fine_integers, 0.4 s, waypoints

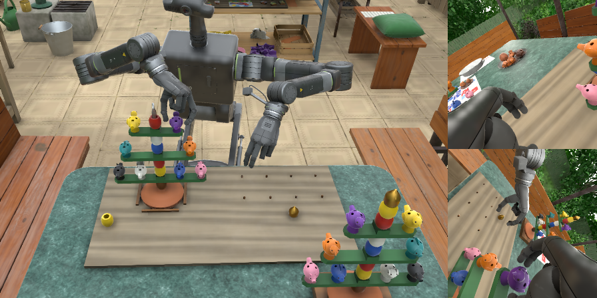R 564 31 320, 39 -2 -92, 7 100 1, 49, tips 15 15 124, 24 79 125, 7 80 125, -10 39 63, -22 39 58. L 544 258 185, 14 -20 -97, -97 16 -17, 50, tips 15 -14 124, 24 -79 126, 6 -80 126, -10 -40 66, -22 -39 60. Base. Camera 1520 297 999, -77 -10 -63, -14 99 2
56409,3106,32014,1060,27356,-33,4941,1460,1476,12424,2381,7870,12483,676,7964,12531,-975,3891,6320,-2180,3883,5774,54370,25767,18485,19838,-23723,3830,4994,1537,-1434,12436,2401,-7898,12554,579,-7958,12574,-965,-4001,6611,-2163,-3909,5994,0,0,0

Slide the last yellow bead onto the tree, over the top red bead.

55698,3279,33770,1050,27364,-34,4950,1467,1464,12425,2378,7877,12480,672,7972,12526,-976,4016,6582,-2096,3932,5992,54382,25759,18499,19836,-23724,3838,4985,1533,-1463,12434,2403,-7879,12552,574,-8031,12564,-967,-4000,6619,-2148,-3911,6004,-1,1,-1
